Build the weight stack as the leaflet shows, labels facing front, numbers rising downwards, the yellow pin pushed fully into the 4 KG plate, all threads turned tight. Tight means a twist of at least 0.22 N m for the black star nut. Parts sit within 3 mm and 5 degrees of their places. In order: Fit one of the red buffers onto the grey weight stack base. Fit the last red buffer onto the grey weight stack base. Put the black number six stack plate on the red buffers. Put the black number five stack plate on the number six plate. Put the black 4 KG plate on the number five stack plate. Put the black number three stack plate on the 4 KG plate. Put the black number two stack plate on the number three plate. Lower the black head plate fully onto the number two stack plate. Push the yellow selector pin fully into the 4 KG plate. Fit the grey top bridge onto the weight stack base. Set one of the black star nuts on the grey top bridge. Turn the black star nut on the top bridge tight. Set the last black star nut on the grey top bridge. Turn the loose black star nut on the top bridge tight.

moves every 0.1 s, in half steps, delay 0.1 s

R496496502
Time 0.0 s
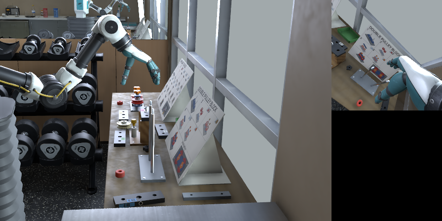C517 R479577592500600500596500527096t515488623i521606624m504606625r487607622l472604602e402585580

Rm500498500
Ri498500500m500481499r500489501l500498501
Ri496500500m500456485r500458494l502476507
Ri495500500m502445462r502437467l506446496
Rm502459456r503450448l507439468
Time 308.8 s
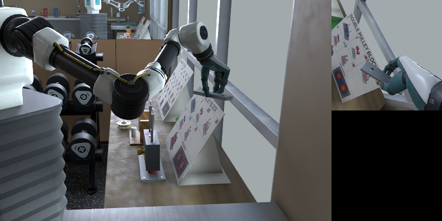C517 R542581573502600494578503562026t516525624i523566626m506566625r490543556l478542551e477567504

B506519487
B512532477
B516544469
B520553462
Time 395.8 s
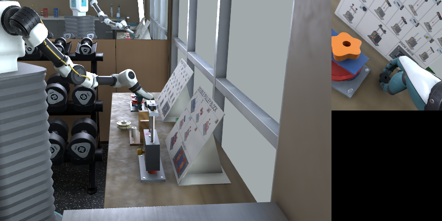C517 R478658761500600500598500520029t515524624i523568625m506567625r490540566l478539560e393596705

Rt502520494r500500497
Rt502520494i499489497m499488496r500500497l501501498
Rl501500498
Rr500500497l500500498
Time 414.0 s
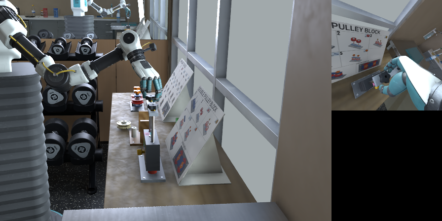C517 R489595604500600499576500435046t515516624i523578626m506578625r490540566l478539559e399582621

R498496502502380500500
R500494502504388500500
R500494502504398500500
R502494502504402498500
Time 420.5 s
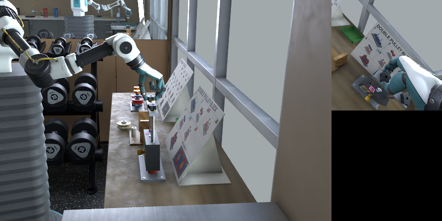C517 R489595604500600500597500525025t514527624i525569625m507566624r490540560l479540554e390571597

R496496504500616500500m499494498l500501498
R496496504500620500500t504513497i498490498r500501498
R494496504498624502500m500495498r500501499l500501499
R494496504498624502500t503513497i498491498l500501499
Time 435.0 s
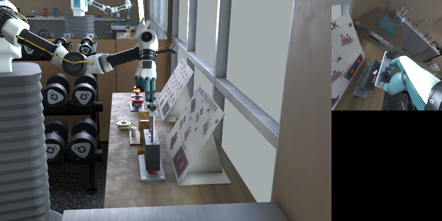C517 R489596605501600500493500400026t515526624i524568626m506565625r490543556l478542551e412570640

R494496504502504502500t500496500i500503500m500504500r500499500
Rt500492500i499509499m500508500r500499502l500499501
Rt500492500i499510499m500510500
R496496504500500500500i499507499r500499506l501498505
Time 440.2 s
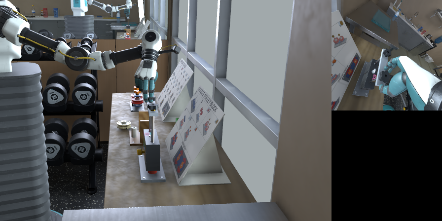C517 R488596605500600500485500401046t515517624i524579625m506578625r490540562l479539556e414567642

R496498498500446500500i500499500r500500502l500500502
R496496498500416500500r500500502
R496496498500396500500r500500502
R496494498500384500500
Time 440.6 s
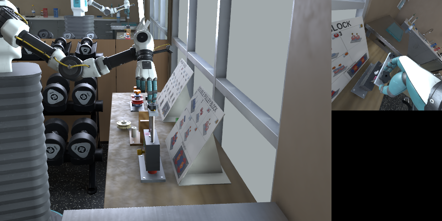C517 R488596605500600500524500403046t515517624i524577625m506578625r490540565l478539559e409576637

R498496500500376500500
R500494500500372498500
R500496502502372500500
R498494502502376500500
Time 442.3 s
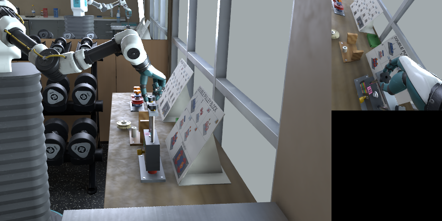C517 R489596605500600500570500571029t515524624i524569626m506568626r490540566l479539559e399566603

R496498500500540500500t502526491i498487496m499488495l501500497
R496496500500568500500t502522493i498489497m499491496r500500497
R496496500500588500500i498488497m500490497r500500497l501501497
R496496502500594498500t502519494m500491497r500500497
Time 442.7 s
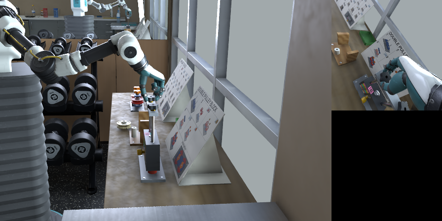C517 R489596605499600500584500554024t515527624i524567625m506566624r490540563l479539557e393568599

R496496502498600500500t502518495i498489497m500492497r500500497l500500498
R496496502500608500500t501515496i499490497m500493497r500500497l500500498
R496496502500614500500t501514497i499490498m500493498l500500498
R494496502500618500500t501514497i499491498m500494498r500501498l500501498
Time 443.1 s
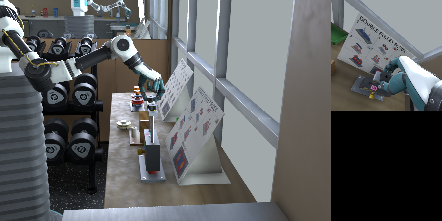C517 R489596605500600500600500491025t515527624i524567625m506566625r491540559l479540554e389576600

R494496504500620502500t501513497
R494498504500620502500t501511497i498492498m500495498l500501499
R494498504498620502500t501510498i498493499m500496499r499501499l500501499
R494498504498616502500t501509498i498493498m501497499
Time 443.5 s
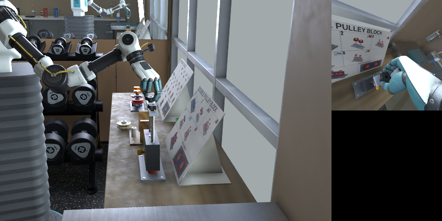C517 R489596605501600501564500423025t515527624i525568625m506565625r491541557l479541552e399583622

R494496506498604504500t500509498r499501499
R494496506500588504500t500507498i498494498
R494496506500560502500t500504499i499497499m500498499
R494496506500534500500t500499500i500500501m499500500
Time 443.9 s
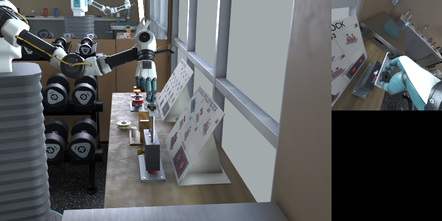C517 R489596605500600500500500400026t515526624i525568625m506566625r490542556l478542551e411572639

Rt500498500i500502500m499502500
Rt500496500i500504500m500504500
R496498502502500502500t500491500i499509499m500510500r500499502l500499502
R496498502i499509499r500499504l500499503
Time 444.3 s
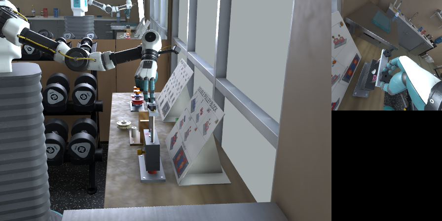C517 R489596605501600499485500401031t515524624i525572626m506569625r490542556l478542551e414568642

Ri499505499m500506500l501497504
Ri499500500r500499506l501499505
R496496500500492500500
R496496500500468500500r500500504l500500503
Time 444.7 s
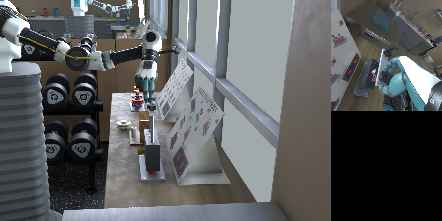C517 R488596605500600500485500401046t515517624i524579625m506577625r490540561l479539556e414567642

R494496498500438500500i500499500r500500502
R494496498500408500500r500500502l500500502
R496496498500392500500
R498494498500382498500
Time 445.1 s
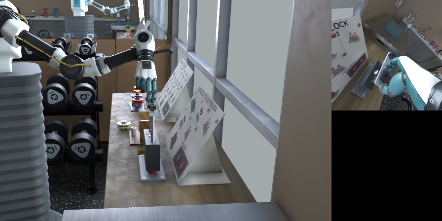C517 R488596605500600500521500402046t515516624i523578625m506577625r490540565l478539559e408577635

R500494500500374498500
R498494502502370500500
R498496502502372500500
R500494502502380500500
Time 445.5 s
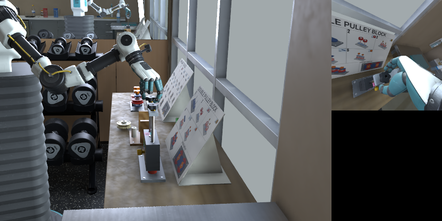C517 R488596604499600499585500447046t515516624i523577625m506577625r490540566l478539560e395582613

R500494504502390498500
R500494504504398498500
R500496502504404500500
R502494500504408500500t500501500i500499500m501499500
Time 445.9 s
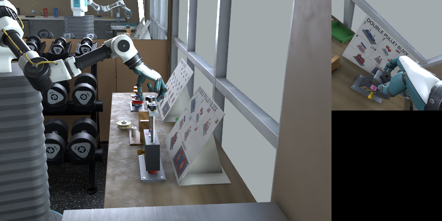C517 R488596605499600499598501520046t515516624i523577625m506577625r490540566l478539560e389572597

R502494502502422500500t500512500i500488500m501489500
R500496502502442498500t500505500i500498500m500498500l501500499
R498496504500468498500t501515497i500493499m499493498r500501498l501500498
Rt500501500i500499500m500499500r500501500l501500500
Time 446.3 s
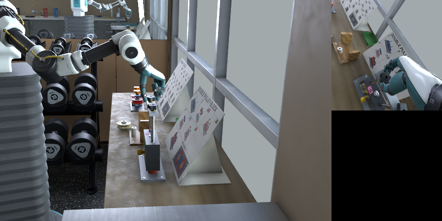C517 R489596605500600500575500567033t515523624i523570625m507571625r490540566l478539560e397567602

R496496502500498500500t500511498i499492499m500492499r500500499l500500499
R496496502t502522494i499488497m500489497r500500497l500500498
Rt502524492i499487497m499489496r500500497
Rt502518495i499490498m500494498r500500497l501500497
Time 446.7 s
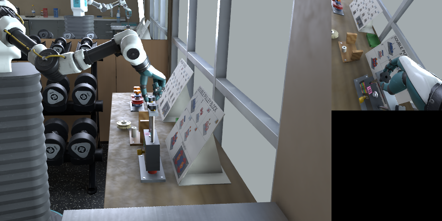C517 R489596605500600500571500571026t515526624i523569625m506566624r490540564l479540558e398566603

R496496502500520500500t502518495i498489498m500493498r500500497
R496496502500548500500t502520494i498488497m500493498l501501498
R496496502500576500500t502516496i498490498m500495499r500500497l500500498
R496496502500588500500t502515496i499491498l500500498
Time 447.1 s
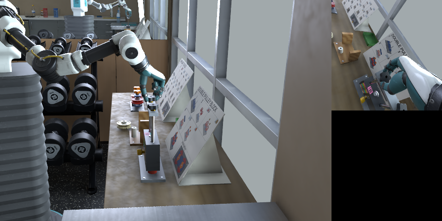C517 R489596605500600500579500561025t515527624i524568625m506566624r490540561l479540555e395568600

R496496502500596500500t502512497i499492498m500496499r500501497l500500498
R496498502500602500500t503513497l500501498
R496498502500610500500m500495498
R496498504500616500500r500501499l500501499
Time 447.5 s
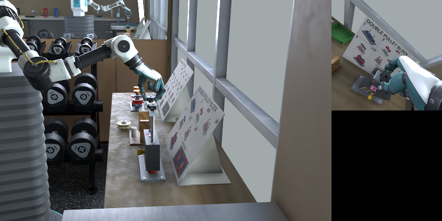C517 R489596604500600500600500504025t515527624i524568626m506566625r490541557l479540552e389574598

R496498504500620502500
R496498504498620502500t502512497m500496499r499501499l500501499
R494498504498620504500t501511497r499501499
R494498504498618502500i498492498m500497499
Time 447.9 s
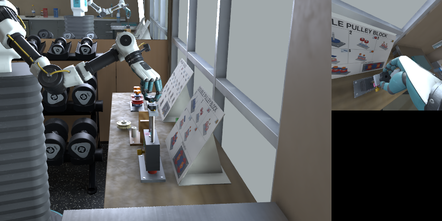C517 R489596604501600501574500433025t516527624i524568625m506566625r490542557l478541551e397583618

R494498506500614502500
R494496506500600502500r500501500
R494496506500584504500t501510497i499493498
R494496504500552504500t501503499i500497499m500499499
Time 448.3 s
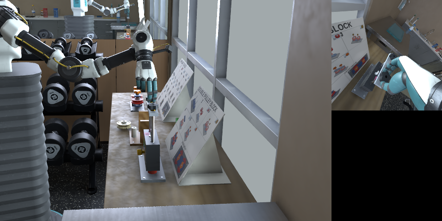C517 R489596605501600501509500400025t516527624i524569625m506566625r490543556l478542551e410575637

R494496504500526502500t500499500i500501500m500501500r500499500
Rt500497500i500503500m500503500
Rt500495500i499504500m500505500
Rt500491500i499508500m500509500r500499502l500499501
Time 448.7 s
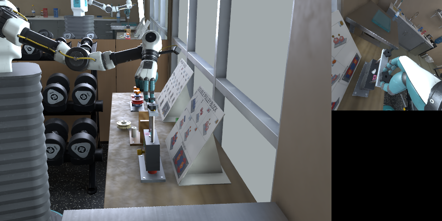C517 R489596605500600500485500401029t515525624i525571625m506568625r490542556l478542551e414567642

Ri499508500r500499506l501498505
Ri500503500m500505501r500500505l500498504
Rr500499503l501498504
R496496502500486500500r500500502l501499504
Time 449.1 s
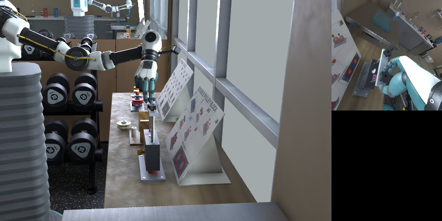C517 R488596605500600500486500401046t515517624i524579625m506576625r490541561l478540555e414567642

R496496502500458500500r500500502l501500504
R496496500500428500500r500500502
R496496498500404498500r500500502
R496496498500388498500r500500502l500500501
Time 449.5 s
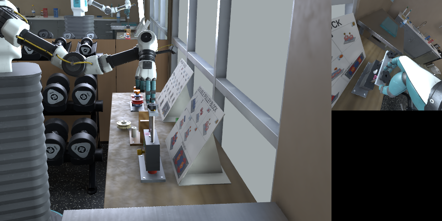C517 R488596605499600500509500400046t515516624i524578625m506577625r490541563l479539559e410574638

R498496498500378498500r500500502
R498494500500374500500
R500494502500372500500r500499501
R500494502502376500500
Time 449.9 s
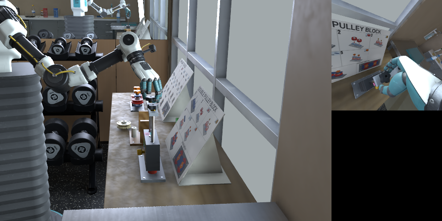C517 R488596604500600499576500435046t515516624i524578625m506577625r490541566l479539560e397583618

R500494502502386500500
R500494502504394500500
R500494502504402498500
R500494502504404498500
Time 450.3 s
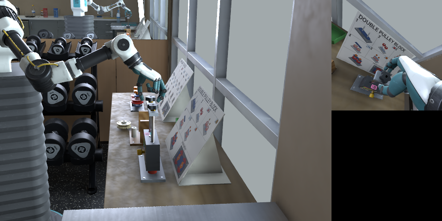C517 R489596605499600499600501508046t515516624i524578625m506577625r490540566l479539560e389574599

R500494500502408498500t500502501i500497500m500497500
R500496502502424500500t500504501i500495500m500495500
R500496504502446500500t500504500i500495500m500495500
R498496504500470500500t500505500i500495500m500495500
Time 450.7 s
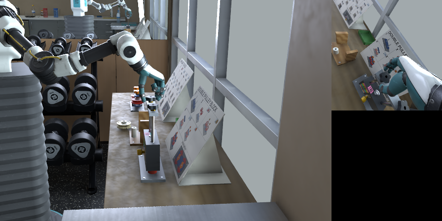C517 R489596604500600500578500562042t515518625i524575625m506574626r490540566l479539560e395567601

R496496502500488500500t499505500i500495500m500495500
Ri500495500m500495500
R496496500500500500500t500504500i500494500m500495500
Rt500505500i500497500m500495500
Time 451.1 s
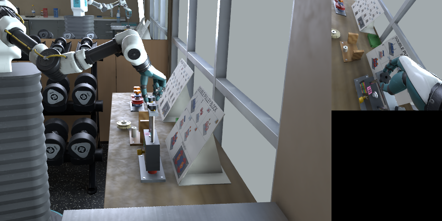C517 R489596605500600500569500572030t515523625i524569626m506568626r490540566l479539560e399566604

Rt500501500i499499500m501494500
R496496500500516500500t501509498i499494498m500496498r500500499
R496496500500536500500t502519494i498489497m500493496r500500497l500500497
R494496500500558500500t502524492i498487496m499491495l501500497
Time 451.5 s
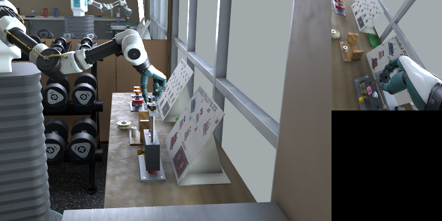C517 R489596605500600500571500571027t515524625i524568626m506565626r490540566l479539560e399566604

R494496502500570498500t502523493r500500497
R494494502500578498500i498486496m500491496r500500497l501501497
R496494502500578500500m500490496
R496494502500580500500r500500497l500500498
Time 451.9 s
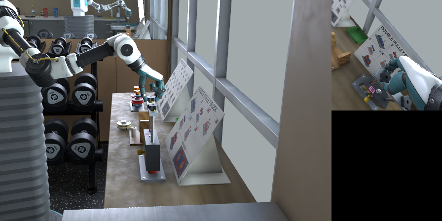C517 R489596605500600500594500535024t514527624i524567625m506565625r490540562l479539556e390570597

R494494502500580500500t504523493i497485496m500489496r500500497l500500498
R494494502498582500500t504521493i497487496m500490496l500500498
R494494502500582500500t505522493i497486496m500489496r500501498l500501498
R494496502500580500500t506525492i497484495m499487495r500501498l500501498
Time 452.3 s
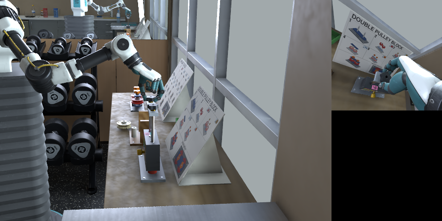C517 R489596605500600500599500483024t512527624i525567626m506565625r490540559l479540553e389577602

R494494502500582502500t508528490i497483495m499486494
R494494502498582502500t510530489i496482494m499484493r500501499l500501499
R492494502498582502500t512530489
R492494502498574502500t514530489r499502499
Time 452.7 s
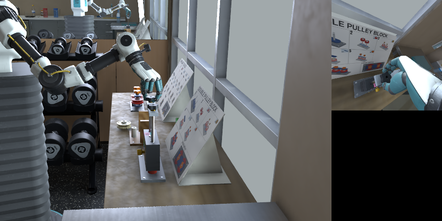C517 R489596605501600501577500436023t508527624i526566625m506566625r490541557l478541551e396583617

R490494502500564502500t515530489
R490494502500542502500t517530489
R488494502500522502500
Rt520530489i496482494m499482492
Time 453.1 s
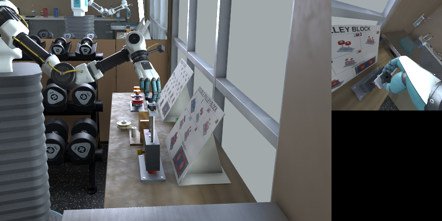C517 R489596605501600500546499411023t506528623i526566625m506567626r490542556l478542551e403582629

hold
Rt521530488i495482494
R490494502500508502500
R490494502500522502500t522530488i494481493m498481492
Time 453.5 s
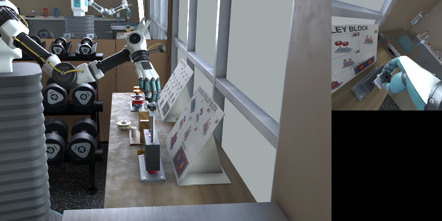C517 R489596605501600500544499410023t507528623i527566626m507567626r490542556l478542551e403581630

R490494502502536502500
R490494502502544502500
R490494502500542504500
R488494504500530504500
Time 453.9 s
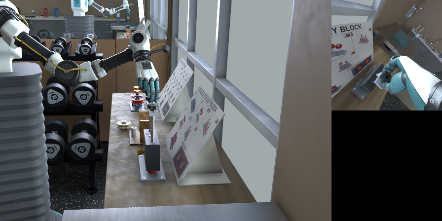C517 R489596605501600500529500404024t507528623i526566626m506567626r490542556l478542551e406579634

hold
hold
R488494502502496502500t516529490i496482494m499482493
R488494502502484502500t510513497i497492498m499492497
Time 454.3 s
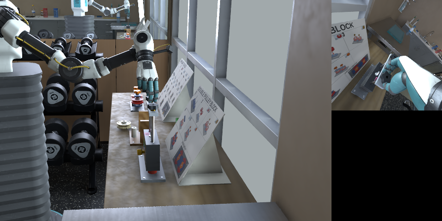C517 R489596605501600499519499402024t507528623i526566626m507567626r490542556l478542551e408577636

R488496502502476502500t500499500i500501500m500501500
R490496502500476502500t499497500i500503500m500503500
R492496502500484502500t499495500i500504500m500504500
Rt502487500i500510499m500511499r500498502l500499501
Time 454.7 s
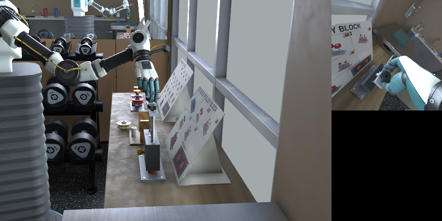C517 R489596605501600500532499405027t508527623i527570626m507569626r490542556l478542551e405580633

Rt505489501i499510499r500498506l500499503
Rt506493501i496508499m500506500r500500505l500499503
Ri497501500r500500503l501498505
Rt503500500i498498500r500500502l501499503
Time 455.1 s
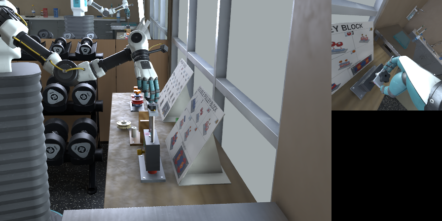C517 R488596605500600500535500406050t511515624i526581625m507579625r490541561l478541554e405580632

R496492502m499499500r500500502l500500503
R496476502r500500502l500500502
R496458500t501494500i500505500m500505499r500500502
R494448502496500494500t501482500i500517500m500518499r500500502l501500501
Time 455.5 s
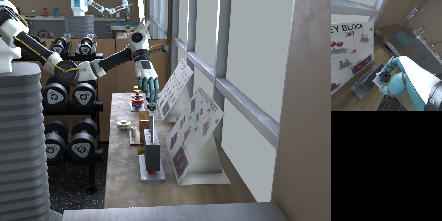C517 R488595605500600500535500406048t514515624i524579625m506579626r490541563l478540558e405579633

R490448502490500486500t501478500i500523500m500527500r500500502l501500501
R484460506484500476500t501482499
R476472506483500468500t500488498r500499501
R470484509483500464500i500504499
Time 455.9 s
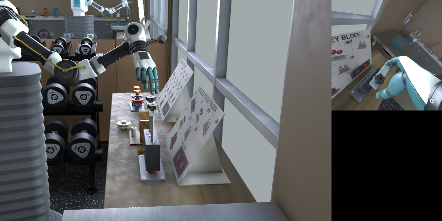C517 R488586605508600494535492407094t515494624i524602625m506604626r490541565l479539559e405580632

R464488513485498462500
R458492517487498462500
R452494519491496460500
R444498521493496460500
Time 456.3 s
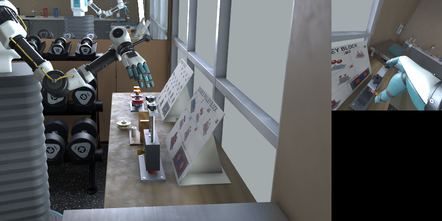C517 R482584607532593484531474409096t515488623i524606624m506606625r490540566l479539559e393591625

R436498521495496460500
R438500517499498466500
R448498513501500474500
R468498507500500486500
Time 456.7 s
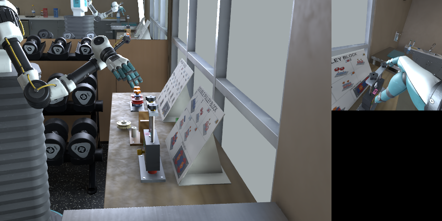C517 R472583610556581482525463411096t515488623i524606624m506606625r490540566l479539559e377598616

hold
hold
hold
hold
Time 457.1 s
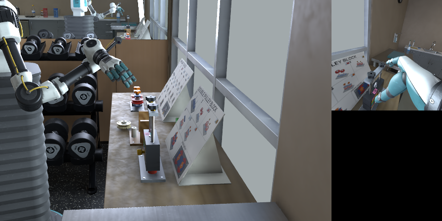C517 R468583611561577482522461410096t515488623i524606624m506606625r490540566l479539559e372599612

hold
R500496504
hold
hold
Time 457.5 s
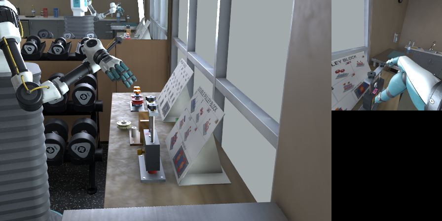C517 R469583611561577482522462410096t515488623i524606624m506606625r490540566l479539559e373599613

R500498502
hold
hold
hold
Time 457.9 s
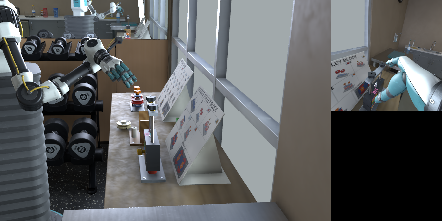C517 R469584611561578482523462410096t515488623i524606624m506606625r490540566l479539559e373599613

hold
hold
hold
hold
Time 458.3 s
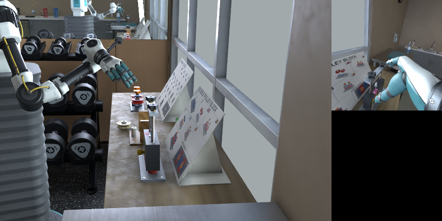C517 R469584611561578482523462410096t515488623i524606624m506606625r490540566l479539559e373599613

done
